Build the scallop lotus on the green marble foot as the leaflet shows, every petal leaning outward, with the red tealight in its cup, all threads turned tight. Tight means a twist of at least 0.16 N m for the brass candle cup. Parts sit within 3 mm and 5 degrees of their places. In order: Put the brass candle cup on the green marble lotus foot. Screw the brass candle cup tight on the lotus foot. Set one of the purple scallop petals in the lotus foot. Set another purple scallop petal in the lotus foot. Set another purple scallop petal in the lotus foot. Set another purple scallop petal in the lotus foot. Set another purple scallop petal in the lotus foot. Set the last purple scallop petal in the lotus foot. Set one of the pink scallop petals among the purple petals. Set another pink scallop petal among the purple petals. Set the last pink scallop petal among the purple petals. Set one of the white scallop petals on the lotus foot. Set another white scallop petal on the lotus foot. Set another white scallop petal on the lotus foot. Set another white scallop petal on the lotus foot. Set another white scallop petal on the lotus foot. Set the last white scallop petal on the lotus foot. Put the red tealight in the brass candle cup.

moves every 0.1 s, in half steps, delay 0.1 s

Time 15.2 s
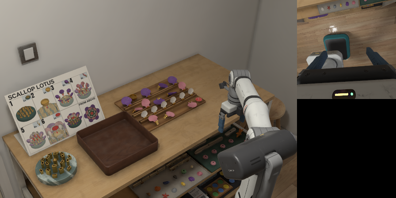C536 R585740544500600501583500556110e585678451

hold
R500496500
R500490500e500490500
R500478500e500476500
R500468500e500466500
R500460500e500462500
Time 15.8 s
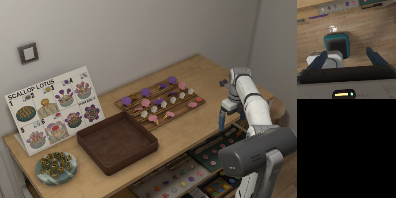C536 R585736544500600501583500556110e585676451

R500452500e500460500
R500448500e500458500
R500454500e500458500
R500460500e500458500
R500460500e500458500
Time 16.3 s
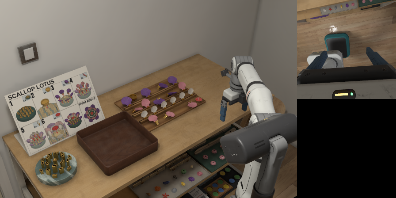C536 R585724544500600501583500556110e585665451

R500458500e500458500
R500456500e500458500
R500458500e500458500
R500458500e500458500
R500458500e500458500
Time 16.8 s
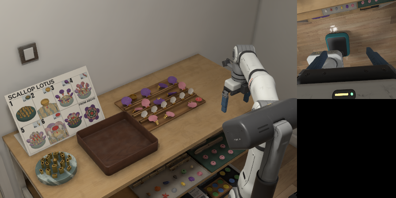C536 R585712544500600501583500556110e585654451

R500460500e500458500
R500460500e500458500
R500458500e500458500
R500458500e500458500
R500458500e500458500
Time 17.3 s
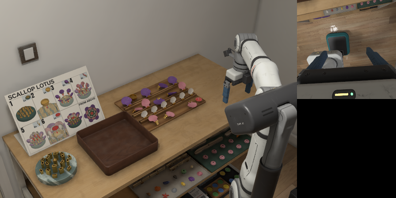C536 R585701544500600501583500556110e585643451

R500460500e500458500
R500458500e500458500
R500458500e500458500
R500462500e500458500
R500472500e500460500
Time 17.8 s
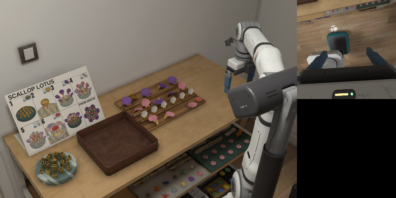C536 R585690544500600501583500556110e585631451

R500484500e500474500
hold
hold
hold
hold
B500500498
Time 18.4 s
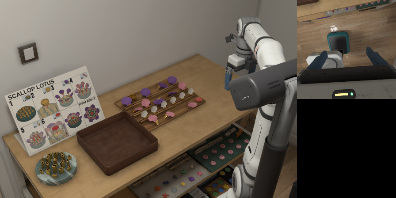C536 R585687544500600501583500556110e585626451

B500500489
B500500473
B500500453
R502500501 B500500435
B500500420
R502500501 B500500409
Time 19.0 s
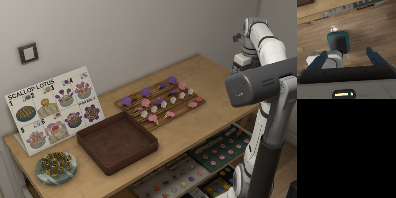C536 R593687544500600501587500549110e585626452

R502500501 B499500403
B499500402
B501499409
B502498419
B500500438
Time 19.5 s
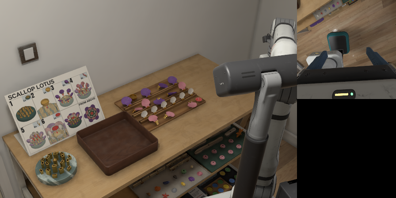C536 R616687541500600501596500528110e587626453

B500500458
R498498498 B503499480
R501502506 B509499498
R496500503 B518500514
B526500531
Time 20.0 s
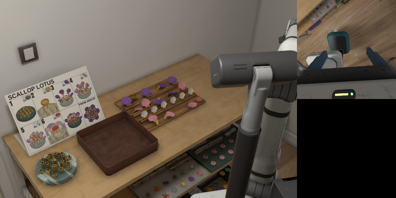C536 R626687540500600501598500518110e588626456

B533501550
R498500502 B540502565
B546504577
B550504584
B552505589
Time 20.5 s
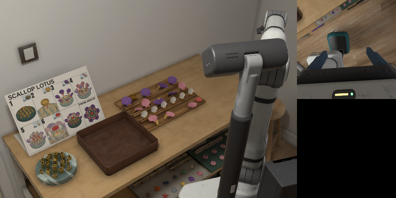C536 R609687562500600501596500529110e582626473

R500500500 B553506591
B550506591
B547507587
B543510576
B536509560
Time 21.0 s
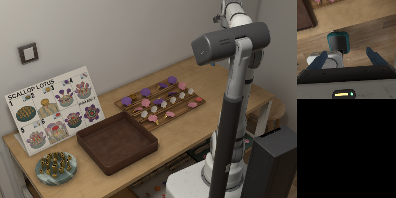C536 R574687589500600501586500552110e569626496

R503500499 B527508548
B522512523
B513513505
R500500500
hold
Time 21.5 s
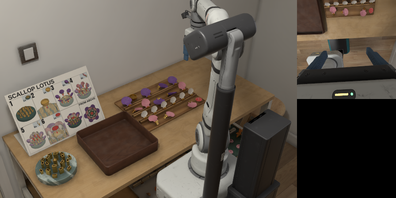C536 R549687600500600500576500565110e560626508

hold
R497500500
hold
hold
hold
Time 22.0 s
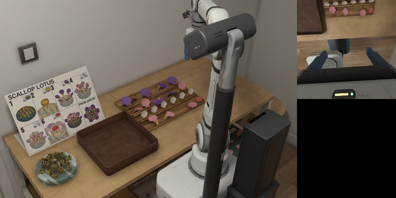C536 R551687600500600501577500564110e560626508

hold
hold
R500500500
R498500503500500500460 B500500500
R487498511500500500460
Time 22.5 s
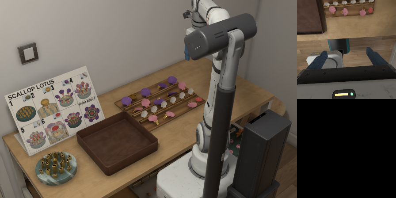C536 R551687600500600501577500564110e560626508

R475504521500498500460
R457532538500496500461
R444560553500490500500
R435580559500480500500
R432588559500472500500
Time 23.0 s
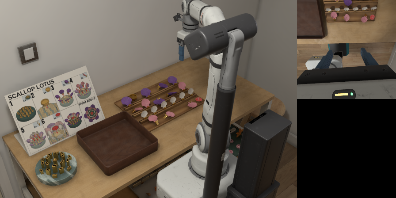C536 R541696610500600500573500568073e559626517

R431590561500466500500
R429590562502460501500
R429592562502458501500
R431590561502458501500
R432590562500458500500
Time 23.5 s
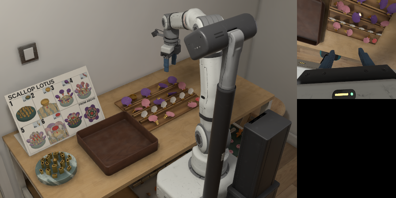C536 R522720626501600500546500589066e550630541

R431590564500458500500
R429592562500458503500
R429590562500460503500
R432590562502460501500
R431590564502458501500
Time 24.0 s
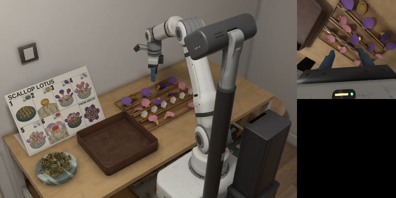C536 R503744643500600499510501600066e537643565

R431590564502458501500
R431590564502460501500
R432592562502464501500
R435588559502472501500
R446580550502482501500
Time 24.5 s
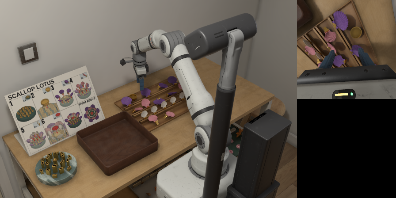C536 R485769660501600499474501597066e523666584

R459566539502490501500
R475548524502494501500
R488530513
R496512505
hold
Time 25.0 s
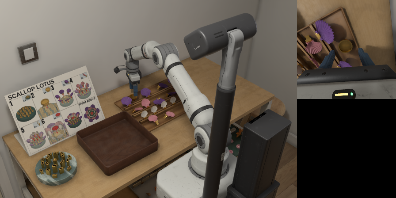C536 R477783667500600500467500594066e516685593

hold
hold
R497512498500502500494
R495524494
R495530494
